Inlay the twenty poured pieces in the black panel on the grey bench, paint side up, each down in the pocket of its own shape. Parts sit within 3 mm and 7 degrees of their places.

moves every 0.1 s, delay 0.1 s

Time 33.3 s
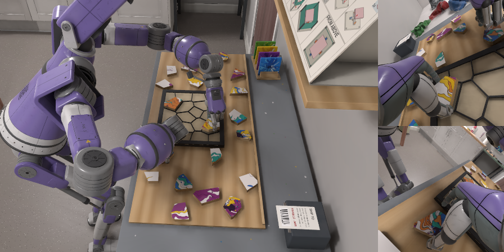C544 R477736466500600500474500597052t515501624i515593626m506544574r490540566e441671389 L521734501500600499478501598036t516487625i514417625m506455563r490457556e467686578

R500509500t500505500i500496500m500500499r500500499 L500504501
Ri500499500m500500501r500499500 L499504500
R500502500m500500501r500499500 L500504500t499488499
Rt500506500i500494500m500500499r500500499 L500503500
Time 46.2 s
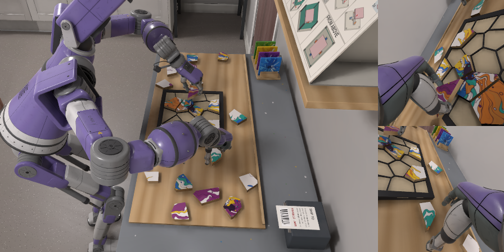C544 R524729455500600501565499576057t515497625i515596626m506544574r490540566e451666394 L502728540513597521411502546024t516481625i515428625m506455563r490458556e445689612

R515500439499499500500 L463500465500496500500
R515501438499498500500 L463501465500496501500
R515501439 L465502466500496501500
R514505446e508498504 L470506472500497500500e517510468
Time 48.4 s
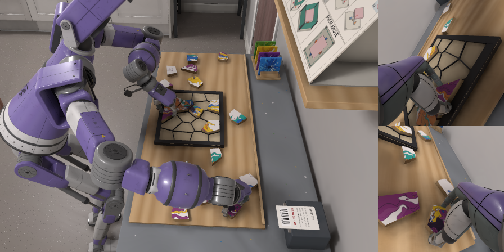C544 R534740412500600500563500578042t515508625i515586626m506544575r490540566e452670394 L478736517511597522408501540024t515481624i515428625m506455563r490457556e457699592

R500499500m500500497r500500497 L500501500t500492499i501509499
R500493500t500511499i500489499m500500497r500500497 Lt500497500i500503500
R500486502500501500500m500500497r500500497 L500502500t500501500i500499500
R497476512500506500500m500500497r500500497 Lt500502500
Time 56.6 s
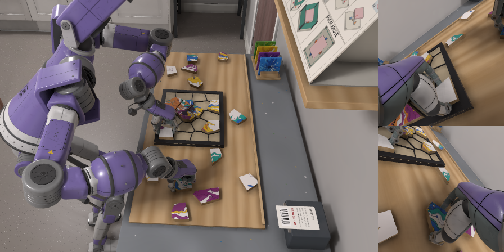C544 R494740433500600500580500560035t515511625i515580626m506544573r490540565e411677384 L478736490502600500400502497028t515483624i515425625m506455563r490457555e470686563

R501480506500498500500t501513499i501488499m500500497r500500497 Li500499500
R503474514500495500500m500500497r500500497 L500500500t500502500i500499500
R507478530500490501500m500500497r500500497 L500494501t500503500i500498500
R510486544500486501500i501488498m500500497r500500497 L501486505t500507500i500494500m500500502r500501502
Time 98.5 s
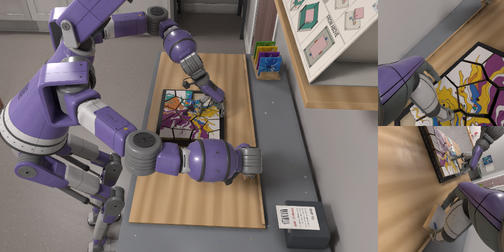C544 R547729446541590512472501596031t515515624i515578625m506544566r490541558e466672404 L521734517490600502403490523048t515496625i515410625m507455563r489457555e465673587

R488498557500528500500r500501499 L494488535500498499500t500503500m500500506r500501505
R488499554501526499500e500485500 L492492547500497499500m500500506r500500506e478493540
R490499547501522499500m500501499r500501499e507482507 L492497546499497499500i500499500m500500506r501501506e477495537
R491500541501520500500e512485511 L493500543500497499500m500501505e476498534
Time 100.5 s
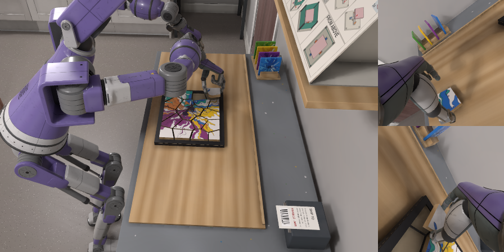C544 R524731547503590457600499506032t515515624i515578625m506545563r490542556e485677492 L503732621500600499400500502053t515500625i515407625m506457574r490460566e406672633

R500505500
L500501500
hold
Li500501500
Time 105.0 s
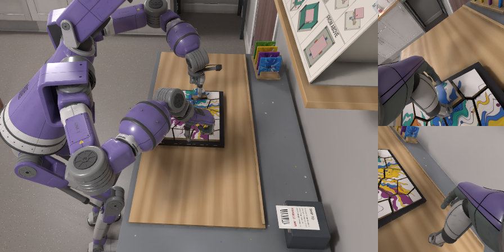C544 R508708458500600500592500539041t515509625i515585625m506544574r490541566e441670388 L509732547500599487504487401032t515486625i515425625m506455562r490457556e466664585

L501505502
L500505502500501500500
L500504501
L500504500
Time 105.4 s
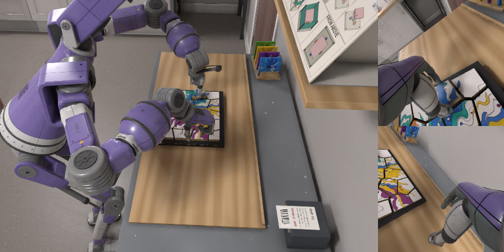C544 R508708458500600500592500539041t515509625i515585625m506544574r490541566e441670388 L509734548500599487503487401032t515486625i515425625m506455562r490457556e466665586

L500504500
hold
hold
hold
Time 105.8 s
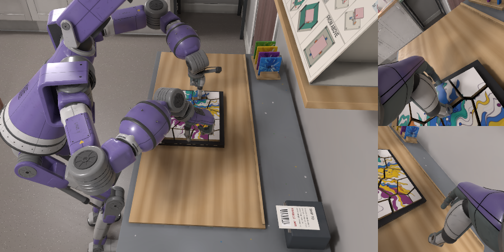C544 R508708458500600500592500539041t515509625i515585625m506544574r490541566e441670389 L509735548500599487503487401032t515486625i515425625m506455562r490457556e466666586

L500500500t500492499i500508499
L500501500t500498500i500502500
Lt500501500i500499500
L500499500t500501500i500499500
L500494500t500502500i500498500
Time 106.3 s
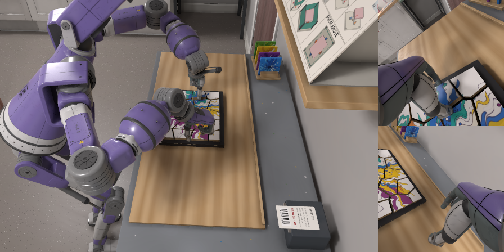C544 R508708458500600500592500539041t515509625i515585625m506544574r490541566e441670389 L509735548500599487503487401034t515488625i515423625m506455562r490457556e466666586

L499486502500502500500t500502500i500497500
L493480512501511500500t500505500i500493500m500501503r500501502
L486477523502522500500t500502500m500501506r500501505
L481479533502531499500m500500507r500501505e472478544
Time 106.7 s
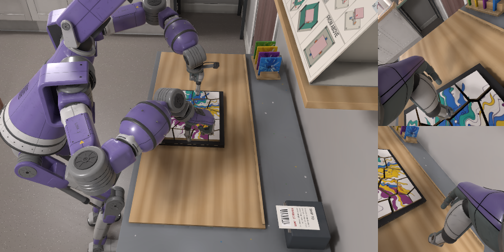C544 R508708458500600500592500539041t515509625i515585625m506544574r490541566e441670388 L507729551499599488492488401040t515491625i515418626m507456564r490458557e464663589

L478481538503535499500t500499500m500500506r500501506e463478550
L476483540503537499500m500500505r500501505e454484553
L476484539503537499500m500501504r500501505e446493554
L475482539502538498500e436497552
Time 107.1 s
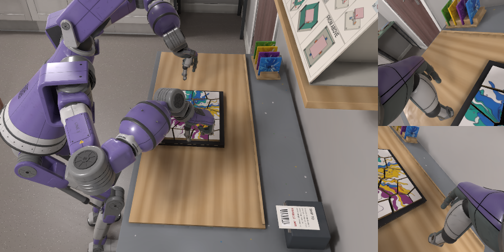C544 R508708458500600500592500539041t515509625i515585625m506544574r490541566e441670388 L497720569496600494439493421040t515491625i515416625m506456572r490460565e443654614

L475483539502537498500m500500502e429503546
L476484539502537498500
L476483540502537498500
L477484537501534498500
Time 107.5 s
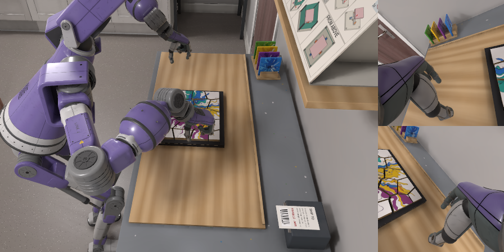C544 R508708458500600500592500539041t515509625i515585625m506544574r490541566e441670388 L488714583497600498409497459040t515491625i515416625m506456574r490460566e420656628

L480486533501530498500
L486490524501522498500
L491494516500515499500
L496498508500507500500
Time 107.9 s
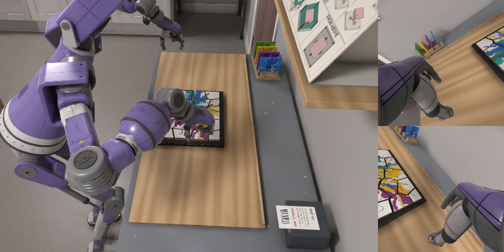C544 R508708458500600500592500539041t515509625i515585625m506544574r490541566e441670388 L480709595500600500400500495040t515491625i515416625m506456574r490460566e393666634

hold
L500500500
hold
L501500499
L503503495
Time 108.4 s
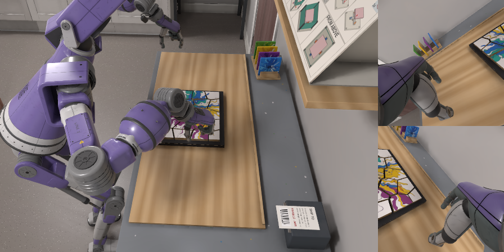C544 R508708458500600500592500539041t515509625i515585625m506544574r490541566e441670389 L479708597500600500400500499040t515491625i515416625m506456574r490460566e390667634

L507506489500501499500
L513510477
L519514467500500498500e536487497
L525518458500500497500e547483494
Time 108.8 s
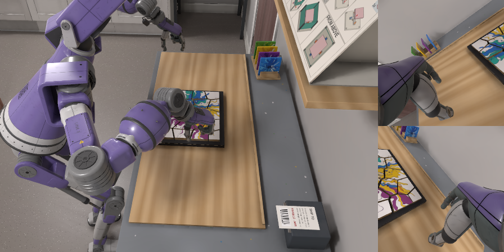C544 R508708459500600500592500539041t515509625i515585625m506544574r490541566e441670389 L482711592501600500400501500040t515491625i515416625m506456574r490460566e395665634

L527520454500500496500
L528521452500500496500
L528521452500500496500
L529522451500500496500
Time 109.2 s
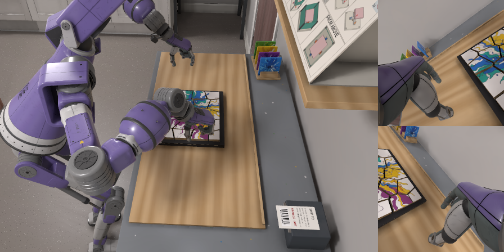C544 R508708458500600500592500539041t515509625i515585625m506544574r490541566e441670389 L494719573505600500400505500040t515491625i515416625m506456574r490460566e417660630

L528520453500499496500e555505471
Re499500500 L525519456499500497500e548507469
L521518463499500497500e538509471
L514515475e524510481
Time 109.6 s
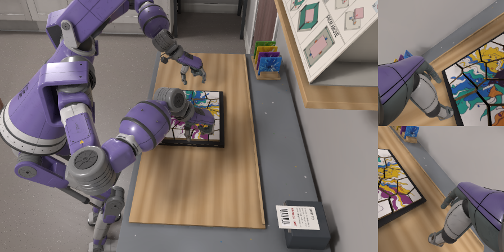C544 R508708458500600500592500539041t515509625i515585625m506544574r490541566e441670389 L506727554510600500400510500040t515491625i515416625m506456574r490460566e441662618

L507512488
L504508497500500499500
L503504500
L503502500
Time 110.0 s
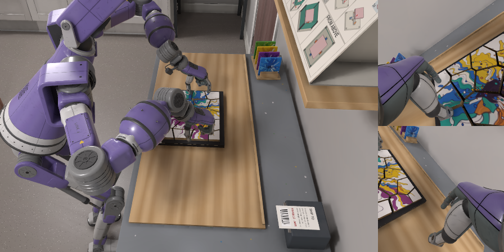C544 R508708458500600500592500539041t515509625i515585625m506544574r490541566e441670389 L510733547512599500401512500040t515491625i515416625m506456574r490460566e448665612

L503501500
L503500500
L503500500t500499500
L502498500
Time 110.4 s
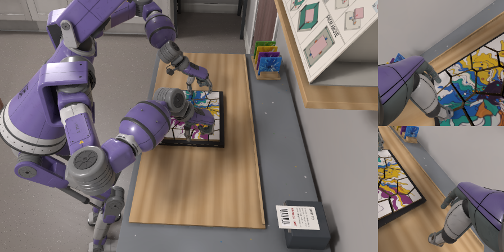C544 R508708458500600500592500539041t515509625i515585625m506544574r490541566e441670389 L511733547512599500401512500041t515492625i515416625m506456574r490460566e448665612

L501494500
L500486500
L499481500
L499487500
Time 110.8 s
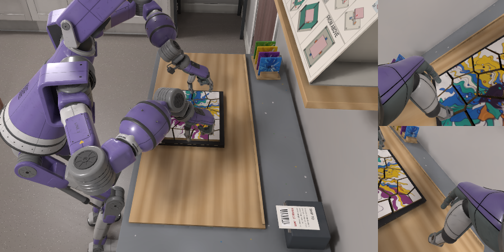C544 R508708458500600500592500539041t515509625i515585625m506544574r490541566e441670389 L512730547512599500401512500040t515491625i515416625m506456574r490460566e448664612

hold
L500500500
hold
L499499501
L496497507
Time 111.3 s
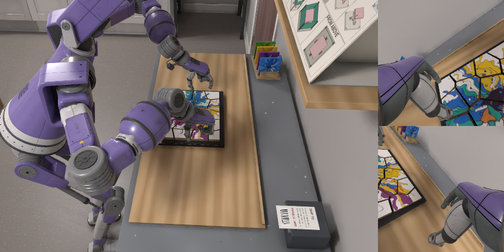C544 R508708458500600500592500539041t515509625i515585625m506544574r490541566e441670389 L511727547512599500401512500040t515491625i515416625m506456574r490460566e447663612

L491494515500500501500e487494511
L482489529500500502500e472490521
L475485541500500503500e457490530
L469482551500500504500e444493534
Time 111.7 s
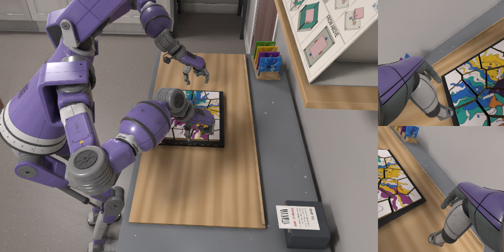C544 R508708458500600500592500539041t515509625i515585625m506544574r490541566e441669388 L504722558510599500401510500040t515491625i515416625m506456574r490460566e436659621

L466481554500500505500e437500532
L466479554500500504500e432502527
L466481555500500504500
L468481552500500504500
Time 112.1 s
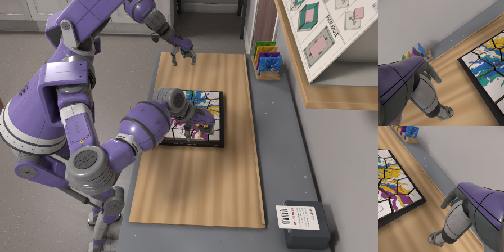C544 R508709458500600500592500539041t515509625i515585625m506544574r490541566e441670389 L490715581504600499400504499040t515491625i515416625m506456574r490460566e407661632

L471482547501500504500
L479487536501500503500
L487492522500500502500
L494496510
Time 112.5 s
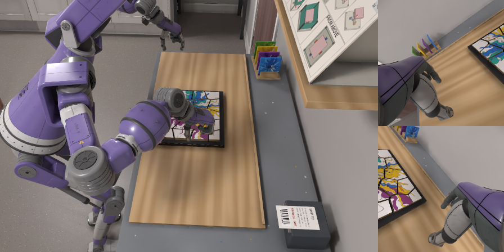C544 R508708458500600500592500539041t515509625i515585625m506544574r490541566e441670388 L480709595501600500400501500040t515491625i515416625m506456574r490460566e392666634

hold
L500500501501500501500
hold
hold
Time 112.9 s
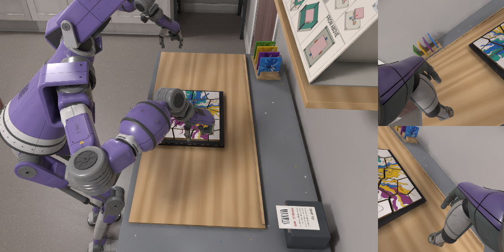C544 R508708458500600500592500539041t515509625i515585625m506544574r490541566e441670389 L479708597500600500400500500040t515491625i515416625m506456574r490460566e390667634

hold
hold
hold
hold
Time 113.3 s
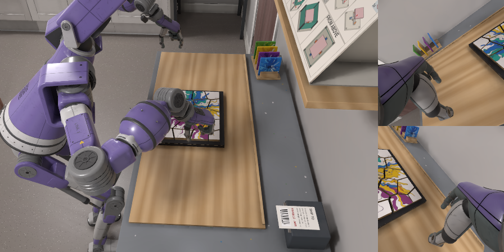C544 R508708458500600500592500539041t515509625i515585625m506544574r490541566e441670389 L479708597500600500400500500040t515491625i515416625m506456574r490460566e390667634

hold
hold
hold
hold
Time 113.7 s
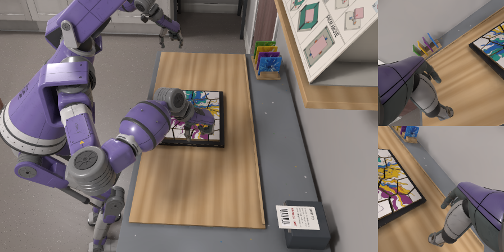C544 R508708458500600500592500539041t515509625i515585625m506544574r490541566e441670389 L479708597500600500400500500040t515491625i515416625m506456574r490460566e390667634

done
